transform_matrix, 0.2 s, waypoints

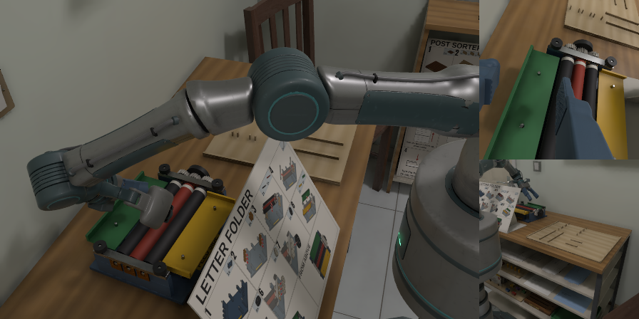R 689 183 137, -5 -71 -70, -100 5 2, 74. Base. Camera 228 761 816, 29 -70 -65, -93 -36 -3
matrix: -0.017 -0.999 -0.052 0.689 -0.705 0.049 -0.708 0.183 0.709 0.024 -0.704 0.137; gripper: 0.074
base: 0.000 0.000 0.000

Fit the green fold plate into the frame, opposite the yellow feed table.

matrix: -0.016 -0.999 -0.052 0.678 -0.700 0.049 -0.713 0.179 0.714 0.025 -0.700 0.167
base: 0.000 0.001 0.000
